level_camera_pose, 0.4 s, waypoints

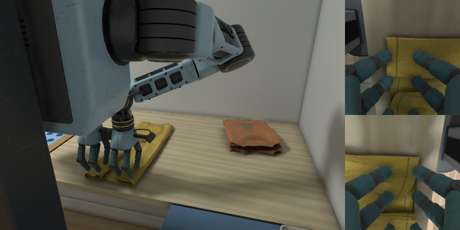R -139 421 622, 0 100 0, -28 0 -96, 23, tips 18 -20 131, 19 19 131, -19 20 131, -19 -20 131. L -239 421 651, 0 100 1, 27 -1 96, 24, tips 19 20 131, 19 -20 132, -19 -20 131, -19 20 132. Base. Camera 465, -1 38 93, 100 2 0
R465605405500600500472500404023t500500500i500500500m500500500r500500500 L440605413500600501527499596024t500500500i500500500m500500500r500500500 B500500500

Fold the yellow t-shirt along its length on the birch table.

R466611406500600500472500404024 L440611413500600501526499596024t500499500
